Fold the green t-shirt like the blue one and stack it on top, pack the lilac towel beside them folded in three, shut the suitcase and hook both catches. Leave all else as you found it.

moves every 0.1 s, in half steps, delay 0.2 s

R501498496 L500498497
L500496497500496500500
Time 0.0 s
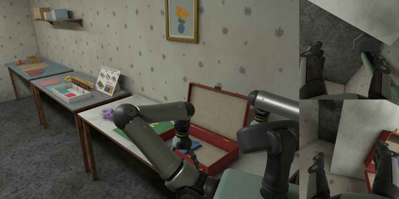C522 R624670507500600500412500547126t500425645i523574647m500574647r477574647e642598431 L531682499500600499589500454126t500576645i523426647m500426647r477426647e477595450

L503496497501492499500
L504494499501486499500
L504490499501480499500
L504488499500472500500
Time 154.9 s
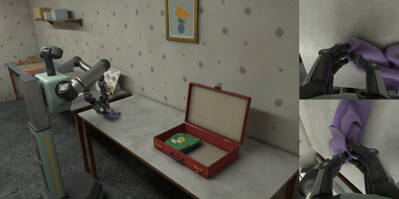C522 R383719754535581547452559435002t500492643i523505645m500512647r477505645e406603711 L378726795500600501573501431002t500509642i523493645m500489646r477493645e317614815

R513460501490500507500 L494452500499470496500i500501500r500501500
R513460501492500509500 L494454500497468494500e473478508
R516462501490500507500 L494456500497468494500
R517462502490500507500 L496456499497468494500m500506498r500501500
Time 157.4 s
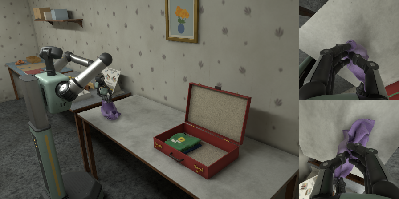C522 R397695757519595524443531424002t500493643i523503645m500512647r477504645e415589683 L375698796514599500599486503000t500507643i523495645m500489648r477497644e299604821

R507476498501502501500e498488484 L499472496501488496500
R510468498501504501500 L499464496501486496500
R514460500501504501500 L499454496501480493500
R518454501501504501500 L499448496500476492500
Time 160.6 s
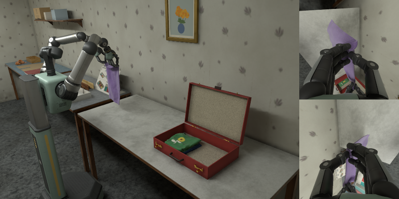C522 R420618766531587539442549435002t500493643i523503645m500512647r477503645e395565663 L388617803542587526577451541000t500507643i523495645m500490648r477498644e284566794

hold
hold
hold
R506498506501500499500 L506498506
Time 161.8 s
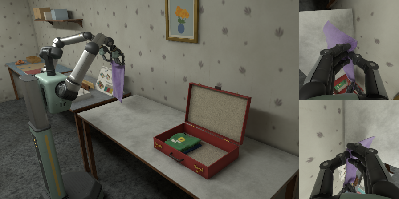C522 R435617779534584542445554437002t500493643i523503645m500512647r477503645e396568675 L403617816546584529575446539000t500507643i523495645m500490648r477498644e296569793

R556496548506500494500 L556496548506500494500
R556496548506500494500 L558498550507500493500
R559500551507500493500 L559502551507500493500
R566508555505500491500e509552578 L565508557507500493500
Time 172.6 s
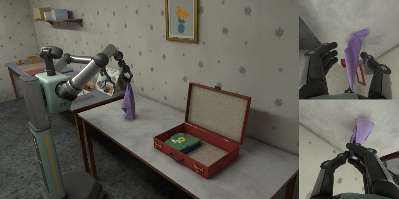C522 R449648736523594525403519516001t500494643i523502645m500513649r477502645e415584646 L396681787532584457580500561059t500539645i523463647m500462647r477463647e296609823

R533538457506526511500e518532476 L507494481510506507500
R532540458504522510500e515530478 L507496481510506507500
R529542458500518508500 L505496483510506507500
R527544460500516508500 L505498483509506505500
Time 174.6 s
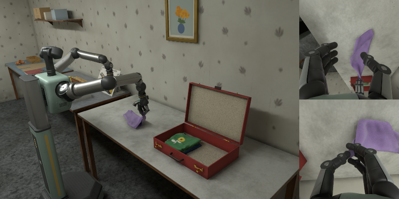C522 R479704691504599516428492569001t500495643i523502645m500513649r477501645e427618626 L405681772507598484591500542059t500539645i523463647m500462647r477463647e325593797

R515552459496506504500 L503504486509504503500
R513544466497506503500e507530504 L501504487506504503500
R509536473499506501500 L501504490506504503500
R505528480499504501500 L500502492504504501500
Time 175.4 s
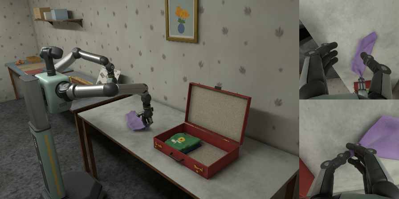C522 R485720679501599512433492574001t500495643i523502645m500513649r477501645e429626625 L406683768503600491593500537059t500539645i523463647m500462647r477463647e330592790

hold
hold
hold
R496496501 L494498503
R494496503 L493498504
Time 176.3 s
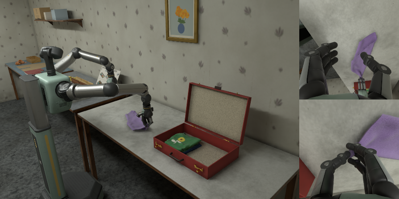C522 R485720679501599512434491574001t500495643i523502645m500513649r477501645e429626625 L406682768503600491593500537059t500539645i523463647m500462647r477463647e330592790

R494498500
L494498503 B500499500
R494496503 L493498504 B500498500
R493496504 L493500504 B500497500
R492498506 L493500504 B500496500
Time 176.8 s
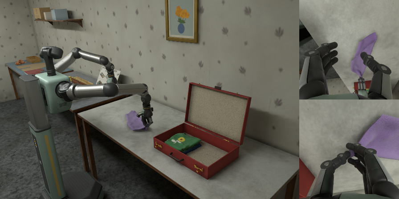C522 R485720679501599512434491574001t500495643i523502645m500513649r477501645e429627625 L406682768503600491593500537059t500539645i523463647m500462647r477463647e330592790

R492498506 L490498507 B500495500
R490498507 L489498509 B500495500
R489498509 L489498509 B500494500
R486496512 L487498510 B500493500
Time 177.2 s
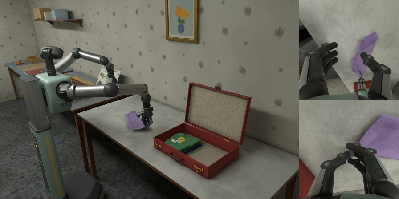C522 R485720679501599513434491574001t500495643i523502645m500513649r477501645e430627623 L406683768503600492593500537059t500539645i523463647m500462647r477463647e330592790

R486496512 L486498512 B500492500
R486498512 L485498513 B500491500
R486498514 L485498516 B500491501
R485498516 L485498516 B500490501
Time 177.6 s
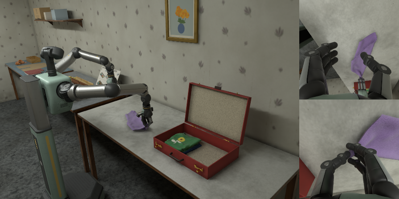C522 R484720679501599512434491574001t500495643i523502645m500513649r477501645e432627621 L406682768503600491593500537059t500539645i523463647m500462647r477463647e330592790

R482496519 L482500516 B500489500
R481496517 L481500517 B500489500
R482498516 L482498519 B500488500
R481498517 L481498520 B500487500
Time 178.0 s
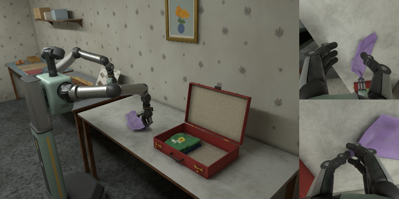C522 R484720680501599512434491574001t500495643i523502645m500513649r477501645e435627618 L406683768503600491593500537059t500539645i523463647m500462647r477463647e330591789

R479496522 L479498522 B500486500
R479498522 L479498522e487492504 B500486500
R479498522 L479498522e486492506 B500486500
R476498522 L476498522e486498512 B500486501
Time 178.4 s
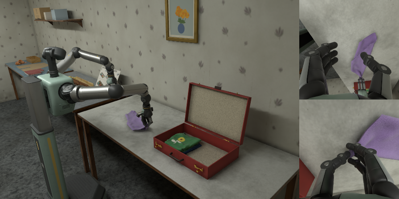C522 R484720679501599512434491574001t500495643i523502645m500513649r477501645e440627614 L406683768503600491593500537059t500539645i523463647m500462647r477463647e330590787

R476496525 L475498523500502500500 B500485501
R476498525 L476500525 B501484500
R476498522 L476500525 B501484500
R478498523e505492518 L478498526 B500484500
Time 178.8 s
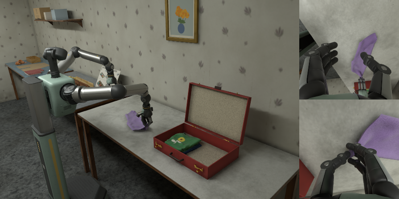C522 R484720680501599512434492574001t500495643i523502645m500513649r477501645e445626612 L405682769503600491593500536059t500539645i523463647m500462647r477463647e330590786

R475498526 L475498526 B500483500
R472496526 L472498526 B500483500
R474496525 L475498526 B500483501
R476498525 L475498526503500500500 B500483501
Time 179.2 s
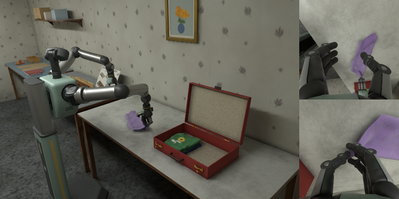C522 R484720680501599512434491574001t500495643i523502645m500513649r477501645e450625608 L405682769503600491593500537059t500539645i523463647m500462647r477463647e330589784

R474498527 L474498527 B500482500
R475498526 L475498526500500500500 B500483500
R475498526 L474500527 B500483500
R474498527 L472500529 B500482501
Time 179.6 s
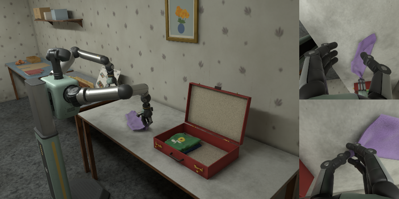C522 R484720680501599512433491574001t500495643i523502645m500513649r477501645e456625606 L405682769503600492593500537059t500539645i523463647m500462647r477463647e330589781

R474496527 L474498527 B500482501
R474496525 L475498526 B500483500
R475498523 L475498526 B500483500
R475498526e505494527 L475498526 B500483500
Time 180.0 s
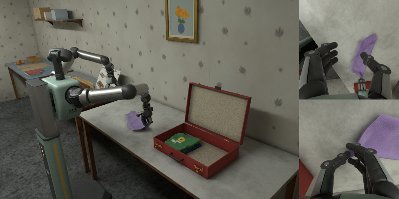C522 R484720680501599512433491574001t500495643i523502645m500513649r477501645e462625604 L405682769503600492593500537059t500539645i523463647m500462647r477463647e329589778

R475498526e503490525 L475498526 B500483501
R476498525500502500500 L476500525 B501484500
R476498525 L475500526e486496503 B501484500
R478498523 L476498525 B500484500
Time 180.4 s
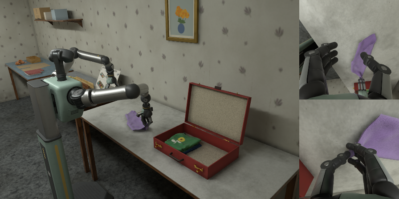C522 R484720680501599512434491574001t500495643i523502645m500513649r477501645e467624603 L405683769503600492593500537059t500539645i523463647m500462647r477463647e329590774

R476498522 L478498523 B500484501
R478498520 L478498520 B500485500
R479498522 L478498520 B500486500
R479498522 L479500522 B500486500
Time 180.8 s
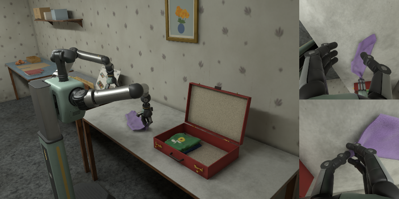C522 R484720680501599512434491574001t500495643i523502645m500513649r477501645e473623602 L405682769503600492593500537059t500539645i523463647m500462647r477463647e329589770

R481496520 L481498520 B500487501
R482498519 L481498520 B500488500
R481498517 L479498519 B500488500
R482498516 L482498516 B500488500
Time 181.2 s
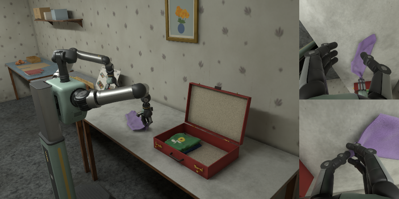C522 R483720681501599512434491574001t500495643i523502645m500513649r477501645e477623602 L405682770503600491593500537059t500539645i523463647m500462647r477463647e329589767

R483498514 L483500514 B500489501
R485498513 L486500514 B500490500
R485498513 L486498514 B500491500
R486498514 L486498514 B500491500
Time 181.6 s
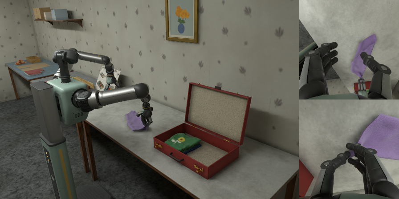C522 R483720680501599512434491574001t500495643i523502645m500513649r477501645e480623602 L405683769503600491593500537059t500539645i523463647m500462647r477463647e330590764

R489498512 L487498510 B500492500
R490498510 L489498509 B500493500
R490498507 L490498507 B500494500
R490498507 L490498507 B500494500
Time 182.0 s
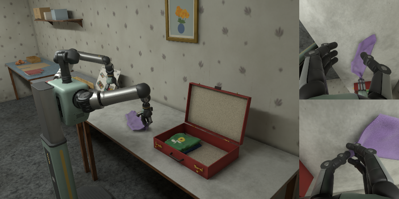C522 R483720680501599512434491574001t500495643i523502645m500513649r477501645e482623602 L405682769503600491593500537059t500539645i523463647m500462647r477463647e330590762

R492498506 L492498506 B500495500
R493498504 L493498504 B500496501
R494498503 L493500504 B500497500
L494500503
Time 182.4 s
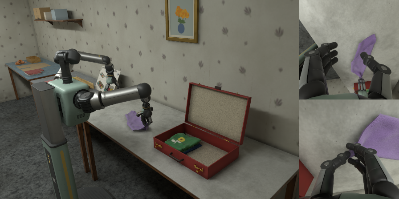C522 R483720680501599512434491574001t500495643i523502645m500513649r477501645e484623602 L405682769503600491593500537059t500539645i523463647m500462647r477463647e330590761

R497498500
hold
hold
hold
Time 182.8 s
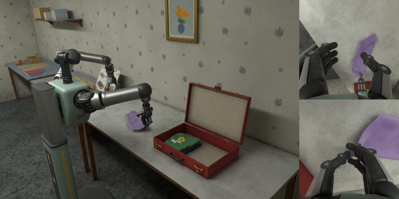C522 R483720680501599512434491574001t500495643i523502645m500513649r477501645e484623602 L405682770503600491593500537059t500539645i523463647m500462647r477463647e330590761

hold
L503500500500504500500t500502500i500497500m500498500r500497500
L508502500503510500500t500503500i500496500m500497500r500496500e518510504
L513506501503516500500t500503500i500497500
L518508501503522500500e531512502
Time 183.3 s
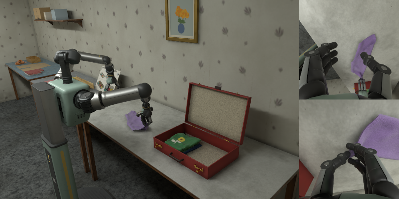C522 R483720680501599512434491574001t500495643i523502645m500513649r477501645e484623602 L406683770503600492594500534062t500540645i523461647m500461647r477461647e332591761

L524510504504528501500e537516502
L527514504506532500500e542520502
L530518504506534500500
L528518505506534500500
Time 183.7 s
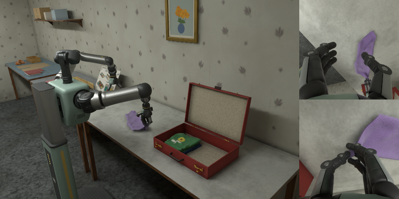C522 R483720680501599512434491574001t500495643i523502645m500513649r477501645e484623602 L411685771501600494599500514065t500542645i523460647m500460647r477459647e338594761

L528520505506534500500e544514495
L528522505506534500500e540524499
L527522507506534500500e540522496
L528524508506534500500
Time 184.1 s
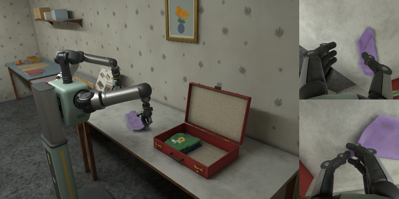C522 R483720680501599512434491574001t500495643i523502645m500513649r477501645e484623602 L417690773500600498599500489065t500542645i523460647m500460647r477459647e346597761

L527524507503534500500e539520494
L527526507503534500500e540526496
L526530508501534501500e541528495
L526532508501534501500
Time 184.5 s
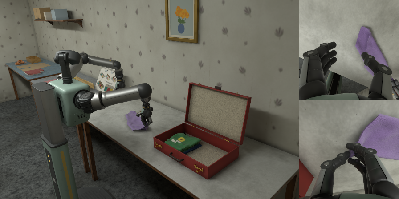C522 R483720680501599512434491574001t500495643i523502645m500513649r477501645e484623602 L424696775499600500593501463065t500542645i523460647m500460647r477459647e354601759

L526534508503534500500e541530492
L527534507503534500500e538538495
L526538508501534501500e539542494
L523540508501534501500e541544492
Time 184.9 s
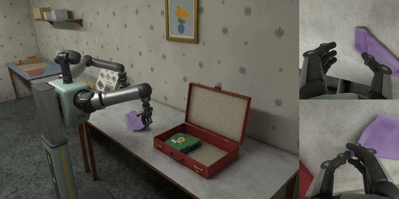C522 R483720680501599512434491574001t500495643i523502645m500513649r477501645e484623602 L430703777498600502580503440065t500542645i523460647m500460647r477459647e362607758

L523542508501534501500e539540488
L524540509503534500500e537540488
L521536507503530500500e534540488
L517532505501524501500
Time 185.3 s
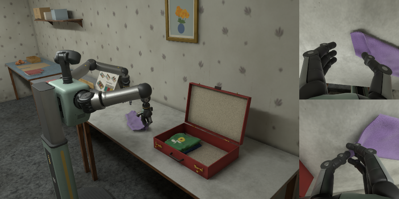C522 R483720680501599512434491574001t500495643i523502645m500513649r477501645e484623602 L436712779497600503562504422065t500542645i523460647m500460647r477459647e370615756

L511524503500518500500
L506516503501512499500
L500508503501506499500
hold
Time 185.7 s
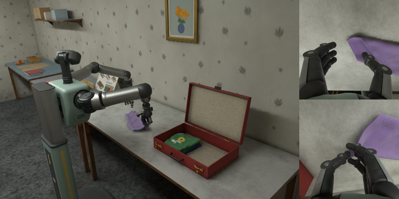C522 R483720680501599512434491574001t500495643i523502645m500513649r477501645e484623602 L439718780497600504550505414065t500542645i523460647m500460647r477459647e374619755

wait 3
L499498499
hold
L497498497
L497498497
hold
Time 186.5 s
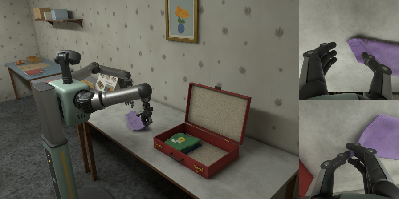C522 R483720680501599512434491574001t500495643i523502645m500513649r477501645e484623602 L439719780498600504550505413065t500542645i523460647m500460647r477459647e374620755

hold
L499508496t500496500i500503500m500504500r500503500
L498520490t500498500i500501500m500501500r500501500
L498534487497500500500t500494500i500503500m500503500r500503500
L498542487496500499500t500498500m500502500
L497546489497500497500t500498500
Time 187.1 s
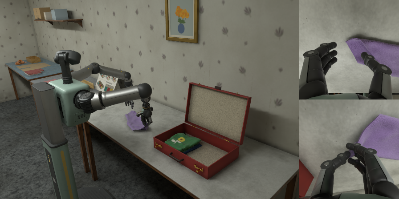C522 R483720680501599512434491574001t500495643i523502645m500513649r477501645e484623602 L440722779498600504550505413061t500540645i523461647m500461647r477460647e375622755

L496544493497500497500t500494500i500504500m500504500r500504500
L497536497t500499500i500501500m500501500r500501500
L497526500t500501500r500501500
L499512499
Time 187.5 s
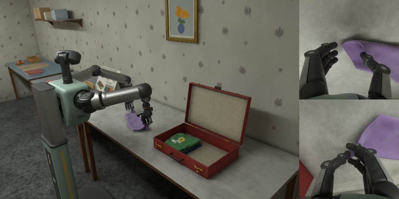C522 R483720680501599512434491574001t500495643i523502645m500513649r477501645e484623602 L440732777499600501550502413055t500536645i523464647m500464647r477463647e375628755

L496506499
hold
Lt500503501
Lt500500501i500502500m500502500r500502500
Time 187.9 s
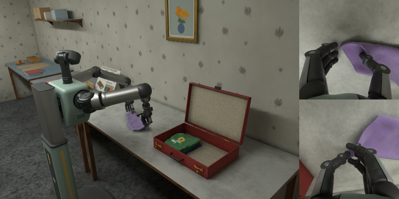C522 R483720680501599512434491574001t500495643i523502645m500513649r477501645e484623602 L440733777500600501550501413055t500536644i523464647m500464647r477463647e375629755

L497506497t500496501i500505500m500505500r500505500
L499506496t500492500i500509500m500509500r500509500
L498506493t500489500i500511500m500511500r500511500
L499506496t500488500i500512500m500512500r500512500
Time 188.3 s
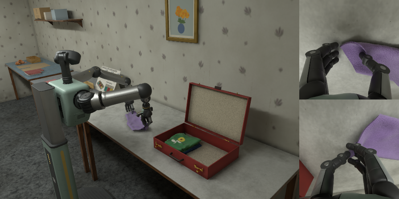C522 R483720680501599512434491574001t500495643i523502645m500513649r477501645e484623602 L440733777500600501550501413048t500534645i523468647m500468647r477468647e375629755

L497506497t500488500i500512500m500512500r500512500
L496506499t500489500i500511500m500510500r500511500
L494506497t500494501i500505500m500505500r500505500
L496506496t500496501i500504500m500504500r500504500
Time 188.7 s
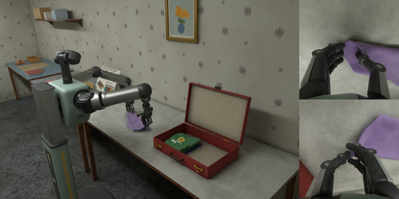C522 R483720680501599512434491574001t500495643i523502645m500513649r477501645e484623602 L441733776500600501550501413024t500523645i523481647m500482647r477481647e376629755

Lt500496500
L496508496t500497499i500503499m500503499r500503499
L496508496t500493497i500505498m500505498r500505498
L496508496t500490496i500507498m500506498r500507498
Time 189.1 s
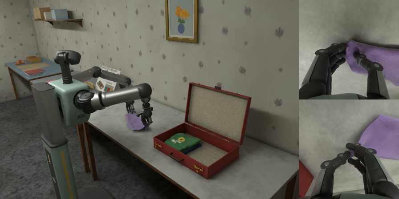C522 R483720680501599512434491574001t500495643i523502645m500513649r477501645e484623602 L441733775500600501550501413016t500518645i523485647m500485647r477485647e376629755

L497506497
L497504497i500503499r500503499
L496502496m500504499r500502499
L497502494t500498500m500503499r500501500
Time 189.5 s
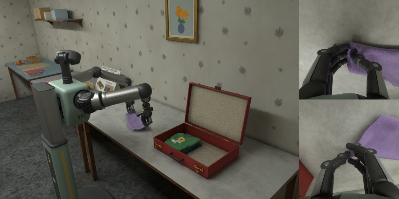C522 R483720680501599512434491574001t500495643i523502645m500513649r477501645e484623602 L442734774499600501550501413005t500511641i523491645m500488646r477491645e376629754

Lt500500501i500500501m500503500r500500501
Lt500501502i500499501m500502500r500499501
Lt500502502
Lt500503502
Lt500502501
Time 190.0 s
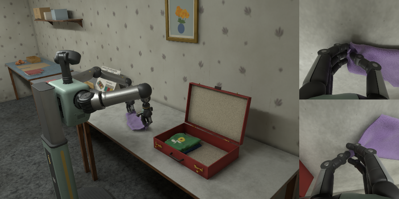C522 R483720680501599512434491574001t500495643i523502645m500513649r477501645e484623602 L442734774499600502550502413005t500511642i523491645m500488646r477491645e377629754

Lt500498500i500502500m500504499r500501500
Lt500495498i500503499m500506498r500503499
hold
Li500503499r500503499
Lt500496499
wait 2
R497494500 L494494500
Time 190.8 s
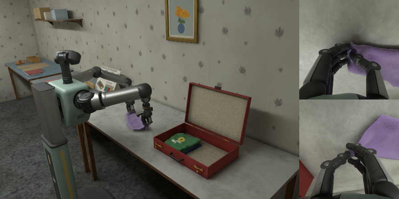C522 R483720680501599512434491574001t500495643i523502645m500513649r477501645e484623602 L442734774499600501550502413004t500510642i523494645m500488646r477494645e377629754

R497490500 L493482499500500497500t500496499
R497484500503500500500 L493468499499498496500m500507499
R496478499 L493456496499498496500i500501500m500507498r500501500
R494472497503498500500 L489444492500498494500t500495498
R494470497 L486438489498498493500r500501500
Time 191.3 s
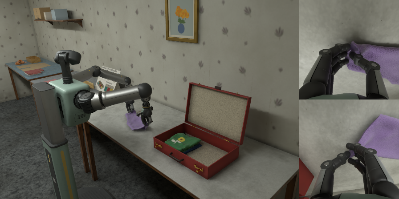C522 R483718681501599513434490574001t500495643i523502645m500513649r477501645e484622600 L441729774501600501550500414003t500510643i523494645m500489647r477494644e373625756

R494468497501500501500 L484436490498498493500i500501500m500507498r500501500
R494464497504500501500 L481438490498498493500
R493462496 L481438488498496493500i500501500r500501500
R491460495504500501500 L478442485497496494500
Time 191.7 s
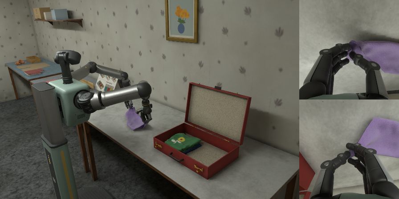C522 R482711680500599515433489574001t500495643i523502645m500513649r477501645e483620597 L439716771506600501551497414003t500509643i523495645m500489647r477495645e364616761

R490456493504500501500 L474442484496496493500t500494498i500501500
R487454493504498501500e494480486 L469442484496496493500m500507497r500501500
R486452492e494478486 L464444482496496493500m500508497
R486452489504500501500e493480482 L460446481497496494500i500501500
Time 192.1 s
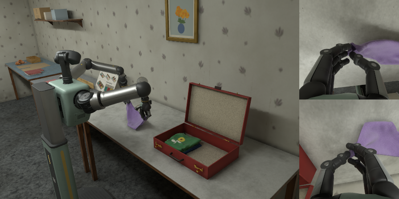C522 R481702679499598518433486573001t500495643i523502645m500513649r477501645e482617593 L434704768512599499554493416003t500509643i523496645m500489647r477496644e353609764

R484452488 L460448478497496494500r500501500
R483454486504500501500e490476482 L459450477496496493500
R481456488e488470480 L457452475496496493500t500494498
R480456486504500501500e488478480 L457454475497496494500
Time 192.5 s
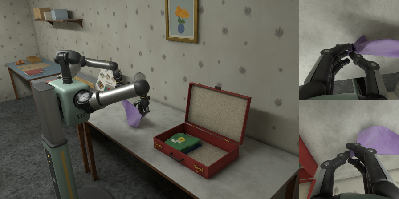C522 R478692677498598521433483572001t500495643i523502645m500513649r477501645e480612588 L426693764517599497556488418002t500509643i523497645m500489647r477497645e340605767

R480460486e493488479 L457458475496496496500i500501500m500509497
R481464485504500501500e493490482 L458462474496498496500t500494497
R480464483e490482479 L458462471496498496500r500501500
R478464482503498503500e485476478 L457462470497496497500t500493497
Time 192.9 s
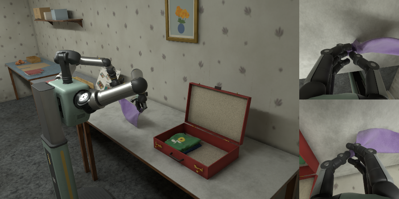C522 R474684674498597524433481572001t500495643i523502645m500513649r477501645e479609583 L419684759521598495557484420002t500509643i523497645m500489647r477497644e330603767

R474466481e488484475 L453466468497496497500
R473466479504500501500e488492475 L451466467499498496500
R471470478 L451468467497498497500i500501500
R471470478503500500500 L450470466497496497500m500510497
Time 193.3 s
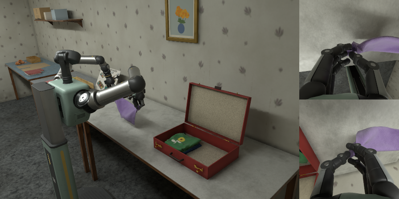C522 R469676670496596526433478571001t500495643i523502645m500513649r477501645e475605576 L408676752525597494559480422002t500508643i523498645m500489648r477498644e316602767

R470472477503498500500 L450472466496496496500
R470472477504498501500 L448474464
R471476478 L454478467497498497500r500501500
R477482481501500501500 L463482470
